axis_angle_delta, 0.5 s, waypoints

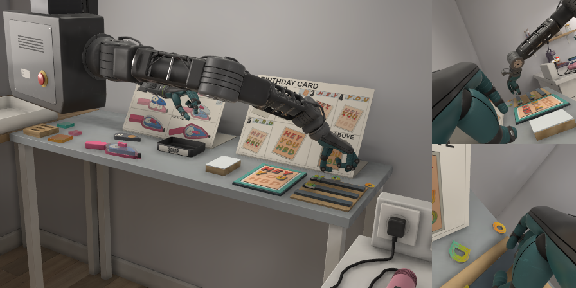R 522 -677 902, 5 -6 -100, 60 -80 7, 22, tips 17 21 107, 17 72 108, 7 44 74, -10 40 66. L 411 -147 1002, -9 -67 -74, -25 73 -64, 12, tips 15 -28 125, 15 -66 126, 6 -44 74, -10 -40 66. Base. Camera -800 -1413 1435, 69 66 -30, 69 -72 3

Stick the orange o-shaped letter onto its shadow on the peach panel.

right position: 2.0 -2.2 0.0; rotation: 0.60 0.49 0.63 1.5; gripper: 2.2; thumb: 0.0 0.0 0.0; index: 0.0 0.1 -0.1; middle: 0.0 0.0 0.0; ring: 0.0 0.0 0.0
left position: 0.0 0.0 0.0; gripper: 1.2; thumb: 0.0 0.0 0.0; index: 0.0 0.0 0.0; middle: 0.0 0.0 0.0; ring: 0.0 0.0 0.0
base: 0.0 0.0 0.0
